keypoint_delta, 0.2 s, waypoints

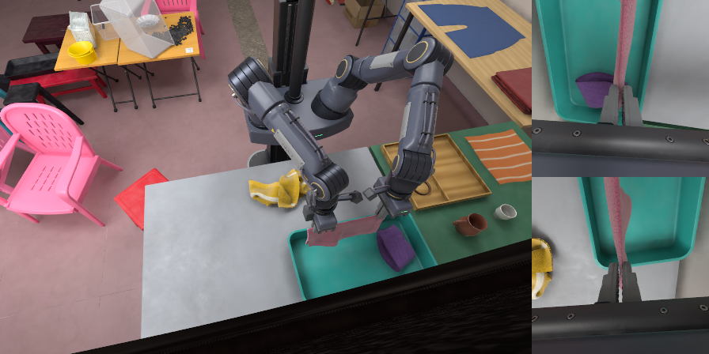R 154 735 265, 3 99 -12, 20 -13 -97, 4. L 357 734 307, 2 99 -12, -20 13 97, 4. Base. Camera 951, 1 86 51, 100 -1 0

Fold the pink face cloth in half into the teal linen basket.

R508508458506497473505495483 L509509459507498473505495483 B500500500
